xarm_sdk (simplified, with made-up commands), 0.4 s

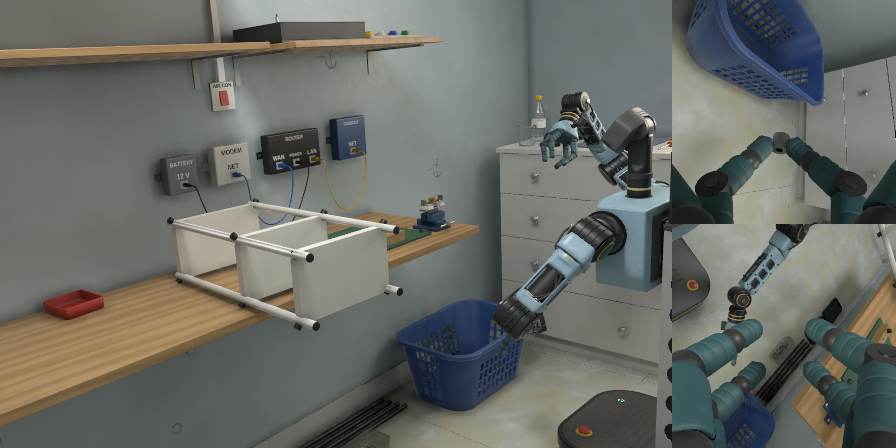R 330 -51 1032, -7 68 -73, 50 66 57, 29, tips 18 -23 131, 19 23 131, -19 23 131, -19 -22 131. L 448 25 472, 72 -54 -44, 8 -56 82, 112, tips 19 92 115, 19 -92 115, -19 -16 133, -19 9 131. Base. Camera -684 1744 1346, 74 -64 -23, -67 -74 -8
right.set_servo_cartesian([330.2, -50.9, 1032.3, 142.0, -22.5, 159.5])
right.set_gripper_position(223)
right.move_thumb(18.5, -22.6, 131.2)
right.move_index(18.6, 22.9, 131.4)
right.move_middle(-18.6, 22.8, 131.4)
right.move_ring(-18.6, -22.4, 131.1)
left.set_servo_cartesian([447.6, 24.9, 471.7, 118.1, -21.1, 42.1])
left.set_gripper_position(850)
left.move_thumb(19.0, 92.3, 115.0)
left.move_index(18.6, -91.6, 115.2)
left.move_middle(-18.6, -15.5, 132.9)
left.move_ring(-18.6, 8.6, 130.6)
base.move(0.0, 0.0, 0.0)

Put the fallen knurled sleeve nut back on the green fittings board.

right.set_servo_cartesian([330.0, -50.4, 1032.5, 142.1, -22.5, 159.5])
right.set_gripper_position(224)
right.move_thumb(18.5, -23.0, 131.2)
right.move_index(18.6, 23.8, 131.4)
right.move_middle(-18.6, 22.8, 131.5)
right.move_ring(-18.6, -22.3, 131.0)
left.set_servo_cartesian([447.4, 25.1, 472.0, 118.0, -21.1, 42.2])
left.move_index(18.6, -91.8, 115.0)
left.move_middle(-18.6, -2.1, 127.9)
left.move_ring(-18.6, -4.1, 125.0)
base.move(-0.8, 115.0, -2.3)
